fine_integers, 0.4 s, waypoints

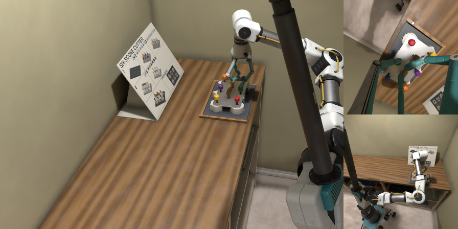R 571 -482 106, 0 0 -100, 96 29 0, 9, tips 0 -2 202, 14 8 146, -13 8 146. Base. Camera -42 910 1074, 47 -66 -59, -84 -53 -7
57066,-48246,10611,18668,25212,-2,940,0,-196,20171,1360,799,14597,-1322,824,14558,0,0,0

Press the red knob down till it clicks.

55501,-42308,9929,18665,25224,-11,853,0,4,19971,1365,809,14587,-1326,834,14548,17,7,-2
